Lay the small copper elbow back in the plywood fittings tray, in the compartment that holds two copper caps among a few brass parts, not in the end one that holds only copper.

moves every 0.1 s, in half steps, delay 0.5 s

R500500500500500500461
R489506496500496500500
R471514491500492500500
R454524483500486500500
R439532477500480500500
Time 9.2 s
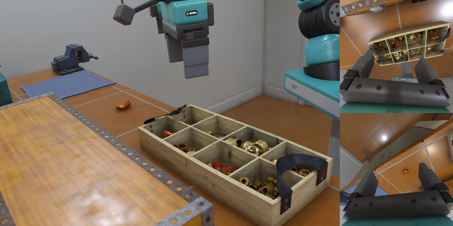C525 R494553526500600500525500403094 L505541384500600500475500597094

R426542472500476500500
R418550469500474500500
R418560469500472502500
R424568472500472502500
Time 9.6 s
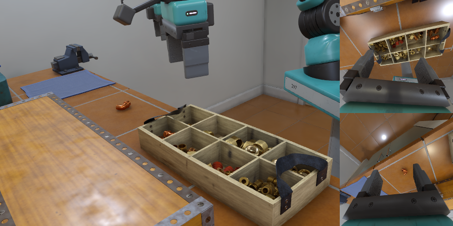C525 R490555524500600500529500404066 L505541384500600500475500597094

R429578475500472502500
R439586477500472502500
R453584481500474502500
R468578488500478500500
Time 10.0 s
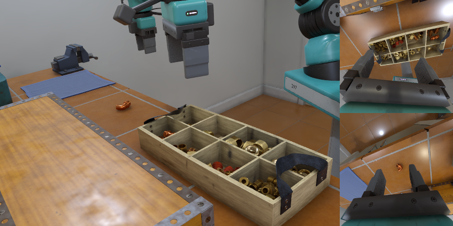C525 R473565518501600500546500411055 L505541384500600500475500597094

R479562494500486500500
R487548495
R494528497
hold
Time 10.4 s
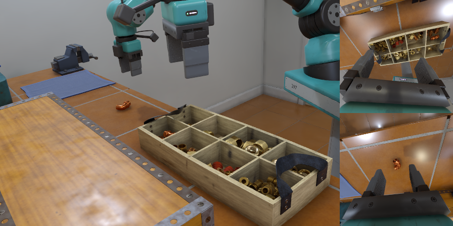C525 R459582513500600500564500423055 L505541384500600500475500597094

hold
R500500500
hold
R500504500
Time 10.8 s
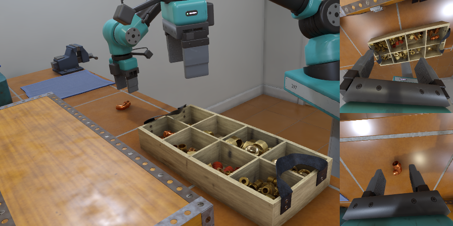C525 R455595511501600500570500429055 L505541384500600500475500597094

R500518500500496500500
R498536502500494500500
R498550502500492500500
R500554500
R500542498
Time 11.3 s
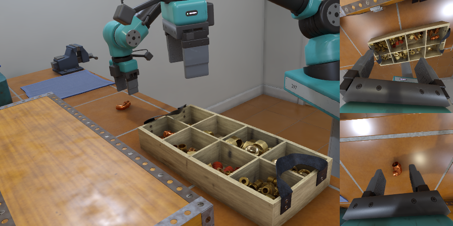C525 R455595511500600500570500429055 L505541384500600500475500597094

R500524500500498502500
R500512500
R500504500500500500500
hold
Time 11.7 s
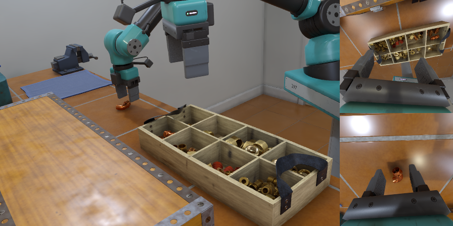C525 R454604511501600500573500432055 L505541384500600500475500597094

hold
R500500500500500500460
R500500500500500500460
R500500500500500500460
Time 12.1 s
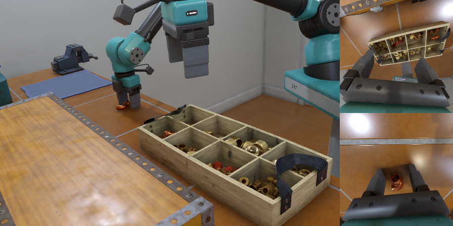C525 R454609511500600500574500433055 L505541384500600500475500597094

R500500500500500500460
R500500500500500500465
hold
hold
hold
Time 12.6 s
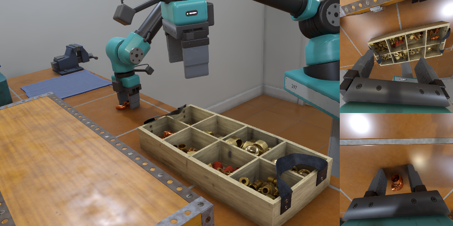C525 R454609511500600500574500433044 L505541384500600500475500597094

R500494500
R503472496
R507450493500496502500
R510436490497478506500
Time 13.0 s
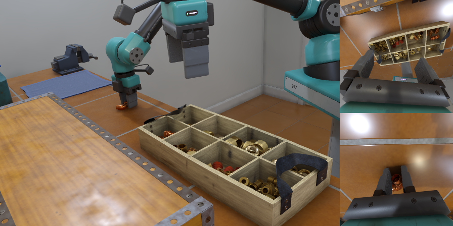C525 R454609511500600500574500433023 L505541384500600500475500597094

R511430486497458508500
R514426478498446512500
R518424469499440514500
R522428457499438516500
R526438446499438514500
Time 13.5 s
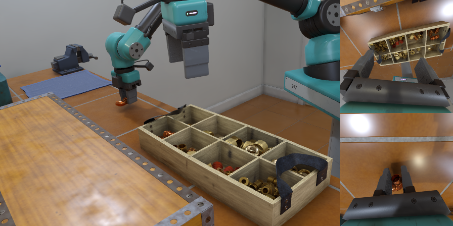C525 R455603510499600500575500433023 L505541384500600500475500597094

R530450436503438517500
R532462429505440517500
R532474425505440517500
R533484421505440517500
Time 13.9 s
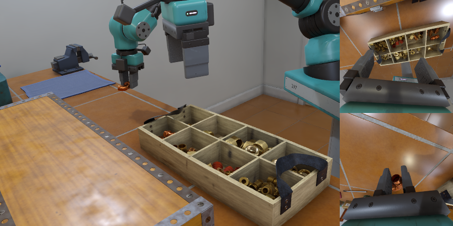C525 R458587506492600497594507466023 L505541384500600500475500597094

R533492419507442520500
R533496419509442520500
R533496419510442520500
R533498419512440523500
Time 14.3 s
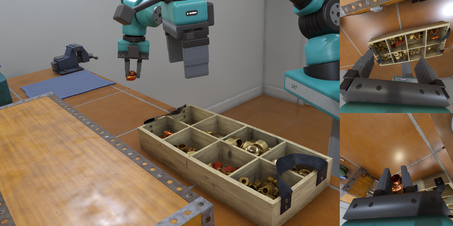C525 R465576492482598492597519512023 L505541384500600500475500597094

R535498419514442523500
R535498419516442523500
R533498419516444523500
R534498417516444523500
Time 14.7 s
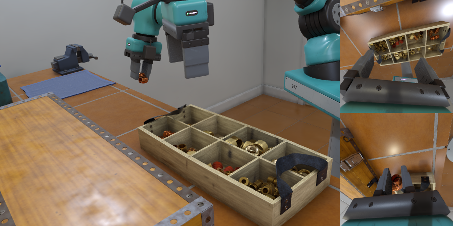C525 R472574475473595487579529554023 L505541384500600500475500597094

R533498419518444524500
R533496419520446524500
R533500419522446526500
R533502419524446527500
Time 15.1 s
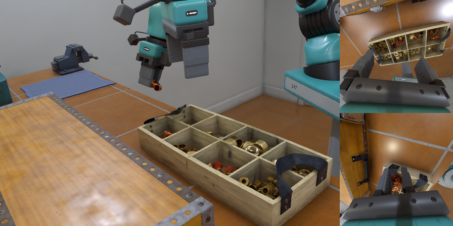C525 R480573457463592484542532585023 L505541384500600500475500597094

R533508421524448527500
R533510421524452527500
R529514432520460522500
R525516440515470517500
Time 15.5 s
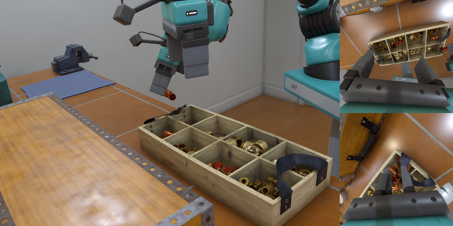C525 R487572439455587479497522598023 L505541384500600500475500597094

R521518451508484510500
R517516462
R510510481
hold
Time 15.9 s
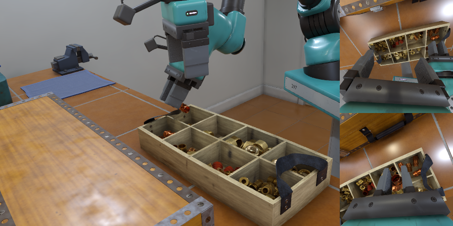C525 R494574422447581475457499590023 L505541384500600500475500597094

hold
hold
R504514501
R508528501
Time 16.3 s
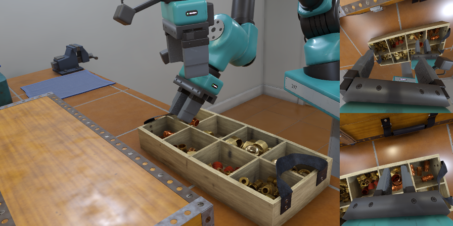C525 R499577410444578474445489583023 L505541384500600500475500597094

R510538502
R511542504
R513544505498500500500
R512544502
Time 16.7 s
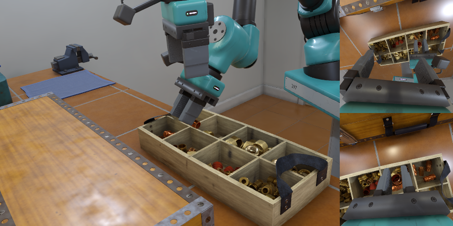C525 R500578410444578474446489583023 L505541384500600500475500597094

R512546502
R509546504
R508538503
R506530501
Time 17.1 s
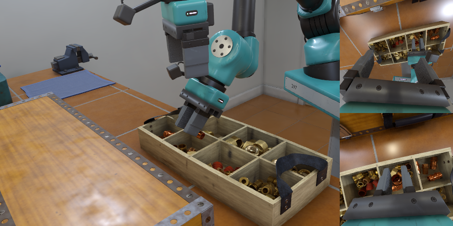C525 R502586410444578474446489583023 L505541384500600500475500597094

R504520501
R502514500
hold
hold
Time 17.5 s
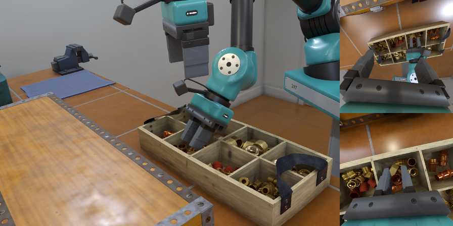C525 R504596411444578473446490583023 L505541384500600500475500597094

R500504502
hold
R500500500500500500500
hold
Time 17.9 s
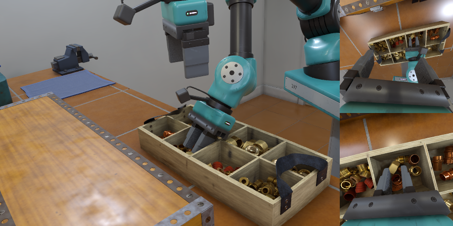C525 R505600411444578473446490583023 L505541384500600500475500597094

hold
hold
R500500500500500500510
R500500500500500500507
hold
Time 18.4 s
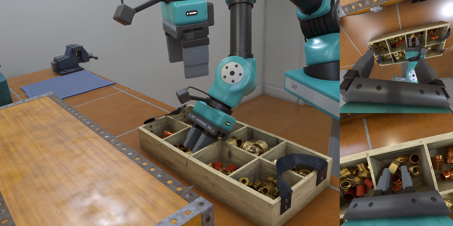C525 R505600411444578473446490583023 L505541384500600500475500597094

R498490500
R494480499
R490462498
R489444496
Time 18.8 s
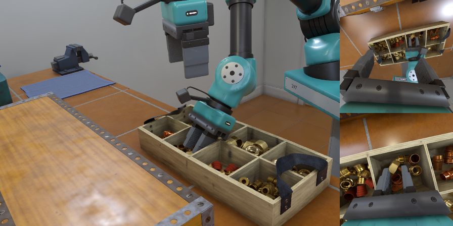C525 R505600411444578473446490583029 L505541384500600500475500597094

R485424495
R482412499
R494406511
R514408523
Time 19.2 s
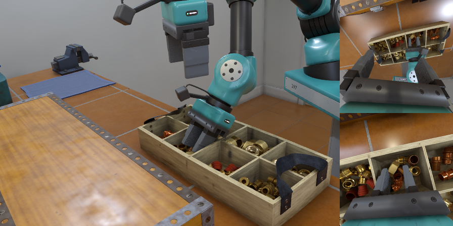C525 R505598411444578473445490583030 L505541384500600500475500597094

R522426526
R520448522
R514472515
hold
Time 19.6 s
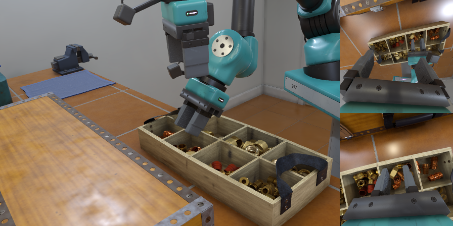C525 R501583411444578473446490583030 L505541384500600500475500597094

R500502500502500500500
hold
hold
hold
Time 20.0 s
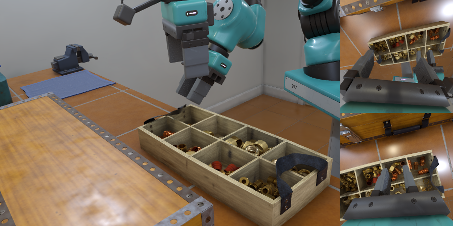C525 R505567415444578473445490583030 L505541384500600500475500597094

R500500500
hold
hold
hold
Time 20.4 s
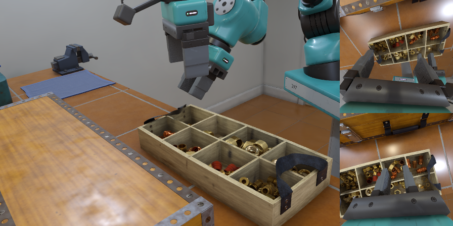C525 R506565416444578473445489583030 L505541384500600500475500597094

hold
hold
hold
hold
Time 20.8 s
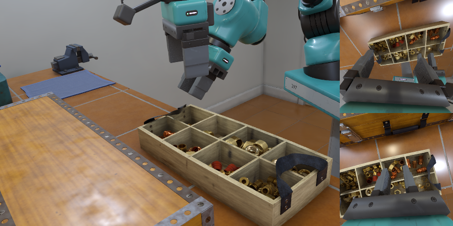C525 R506565416444578473445489583030 L505541384500600500475500597094

hold
hold
hold
hold
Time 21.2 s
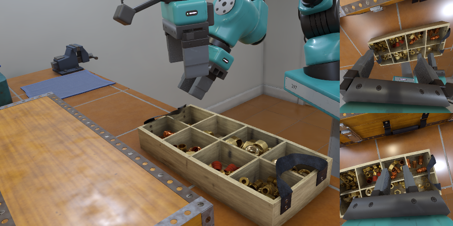C525 R506565416444578473445489583030 L505541384500600500475500597094

done
